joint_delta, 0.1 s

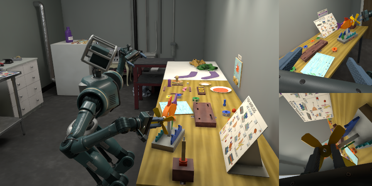R joints -17 65 41 110 -59 53 64, 456 -392 179, 75 63 -19, -32 10 -94, 27. L joints -19 69 91 126 -47 83 -28, 253 327 341, 69 -67 -27, -71 -55 -44, 110. Torso joints 248. Base. Camera 531 -1504 709, -15 94 -32, 99 14 -3

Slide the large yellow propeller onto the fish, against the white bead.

R502505491506497487506473 B500500500
